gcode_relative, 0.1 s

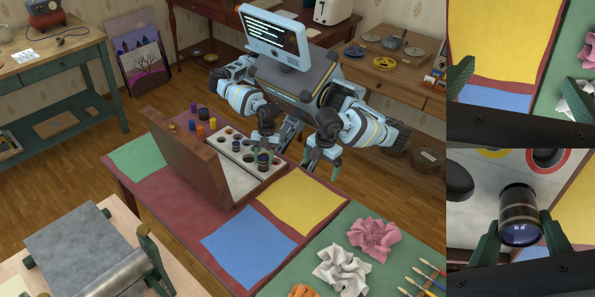R 496 173 80, 30 18 -94, -52 85 0, 48. L 481 419 203, 1 0 -100, 5 100 0, 110. Base. Camera 1316 864 1126, -49 -56 -67, -72 69 -4

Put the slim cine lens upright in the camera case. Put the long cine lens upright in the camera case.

T1 G91 G1 X0.2 Y-0.1 Z-2.3 A0.0 B0.0 C0.0 S40.6
